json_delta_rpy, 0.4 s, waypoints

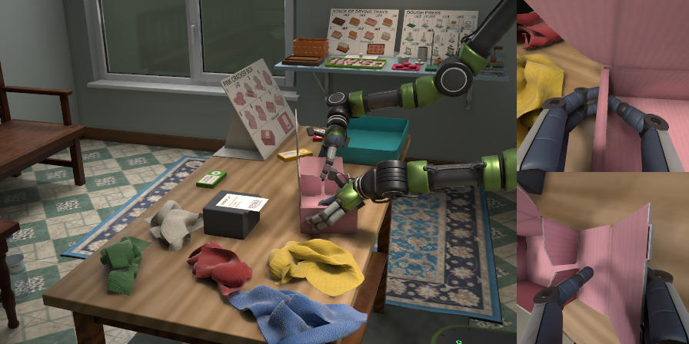R 585 -108 823, 24 45 -86, 30 -88 -38, 27, tips 0 -22 146, 12 24 147, -12 21 147. L 576 180 815, 78 19 -59, 20 -98 -6, 3, tips 0 12 142, 12 -9 143, -12 -8 143. Base. Camera 409 1473 1466, 21 -91 -37, -98 -22 -2

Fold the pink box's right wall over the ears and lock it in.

{"right": {"position": {"x": -8.4, "y": 54.1, "z": 23.8}, "rotation": {"roll": -4.3, "pitch": -0.7, "yaw": -0.6}, "grip": 0.19, "thumb": {"thumb_x": 0.0, "thumb_y": 0.1, "thumb_z": 0.0}, "index": {"index_x": 0.0, "index_y": -5.9, "index_z": -1.5}, "middle": {"middle_x": 0.0, "middle_y": -0.8, "middle_z": -0.1}}, "left": {"position": {"x": -1.5, "y": -2.1, "z": -7.8}, "rotation": {"roll": 0.5, "pitch": -2.2, "yaw": -0.4}, "grip": 0.00, "thumb": {"thumb_x": 0.0, "thumb_y": -21.4, "thumb_z": -12.4}, "index": {"index_x": 0.0, "index_y": 17.5, "index_z": -8.4}, "middle": {"middle_x": 0.0, "middle_y": 15.6, "middle_z": -6.7}}}
